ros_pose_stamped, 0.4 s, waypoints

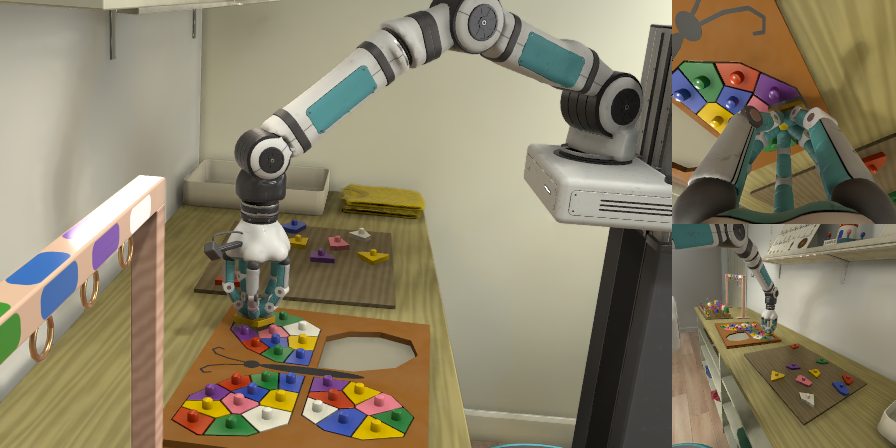R 650 332 810, 0 0 -100, 0 -100 0, 8, tips 0 -12 146, 12 -4 146, 7 10 147, -7 10 146, -12 -4 146. Base. Camera 494 1521 1313, 3 -96 -28, -100 -5 7
pose: {position: {x: 0.6502, y: 0.3319, z: 0.8102}, orientation: {x: 1.000, y: 0.001, z: 0.001, w: 0.002}}
gripper: {position: 0.0082}
thumb: {thumb_x: 0.0000, thumb_y: -0.0123, thumb_z: 0.1459}
index: {index_x: 0.0115, index_y: -0.0039, index_z: 0.1463}
middle: {middle_x: 0.0070, middle_y: 0.0097, middle_z: 0.1466}
ring: {ring_x: -0.0072, ring_y: 0.0097, ring_z: 0.1457}
little: {little_x: -0.0116, little_y: -0.0039, little_z: 0.1463}
base: {forward: 0.0000, left: 0.0000, turn_left: 0.000}

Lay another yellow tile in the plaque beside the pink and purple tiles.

pose: {position: {x: 0.6510, y: 0.3299, z: 0.8042}, orientation: {x: 1.000, y: 0.014, z: -0.002, w: -0.001}}
gripper: {position: 0.0000}
thumb: {thumb_x: 0.0000, thumb_y: -0.0011, thumb_z: 0.1392}
index: {index_x: -0.0058, index_y: 0.0020, index_z: 0.1349}
middle: {middle_x: -0.0044, middle_y: -0.0065, middle_z: 0.1341}
ring: {ring_x: 0.0026, ring_y: -0.0043, ring_z: 0.1346}
little: {little_x: 0.0058, little_y: 0.0012, little_z: 0.1348}
base: {forward: 0.0000, left: -0.0001, turn_left: 0.000}
